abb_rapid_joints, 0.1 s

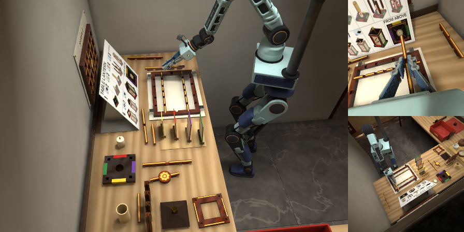R joints -23 31 -12 132 164 35 15, 573 146 111, 72 26 -64, 33 -94 -1, 11. Torso joints 369. Base. Camera 203 1422 1173, 16 -65 -74, -97 -24 0
MoveAbsJ [-22.9,31.4,-11.8,132.2,163.6,34.6,14.6], vmax, fine, tool0;
g_MoveTo 11.2;
Set_torso [369.5];
Set_base [0.0,0.0,0.0];

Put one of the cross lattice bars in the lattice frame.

MoveAbsJ [-40.8,33.9,-26.1,135.9,164.4,38.8,23.3], vmax, fine, tool0;
g_MoveTo 0.0;
